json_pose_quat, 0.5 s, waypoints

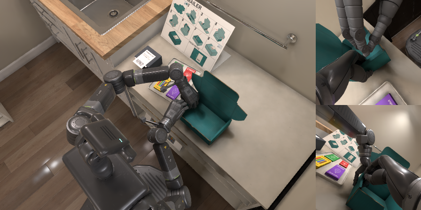R 474 108 897, 67 17 -72, 70 18 69, 0, tips 15 44 123, 22 54 126, 4 49 124, -13 51 122, -28 53 109. L 533 108 809, 0 3 -100, 1 100 3, 3, tips 16 -38 123, 20 -56 126, 4 -56 124, -12 -56 120, -26 -56 109. Base. Camera 100 -290 1979, 24 39 -89, 74 -66 -9
{"right": {"position": [0.474, 0.108, 0.897], "rotation": [0.228, 0.569, 0.733, 0.296], "gripper": 0.000, "thumb": [0.015, 0.044, 0.123], "index": [0.022, 0.054, 0.126], "middle": [0.004, 0.049, 0.124], "ring": [-0.013, 0.051, 0.122], "little": [-0.028, 0.053, 0.109]}, "left": {"position": [0.533, 0.108, 0.809], "rotation": [0.001, -0.005, -1.000, -0.014], "gripper": 0.003, "thumb": [0.016, -0.038, 0.123], "index": [0.020, -0.056, 0.126], "middle": [0.004, -0.056, 0.124], "ring": [-0.012, -0.056, 0.120], "little": [-0.026, -0.056, 0.109]}, "base": [0.000, 0.000, 0.000]}

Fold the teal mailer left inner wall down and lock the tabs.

{"right": {"position": [0.477, 0.105, 0.881], "rotation": [0.220, 0.549, 0.748, 0.301], "thumb": [0.015, 0.045, 0.123], "index": [0.021, 0.052, 0.125], "little": [-0.028, 0.054, 0.109]}, "left": {"rotation": [0.001, -0.005, -1.000, -0.015], "gripper": 0.000, "thumb": [0.018, -0.072, 0.104], "index": [0.020, -0.036, 0.116], "middle": [0.005, -0.046, 0.118], "ring": [-0.011, -0.054, 0.119], "little": [-0.027, -0.056, 0.109]}}
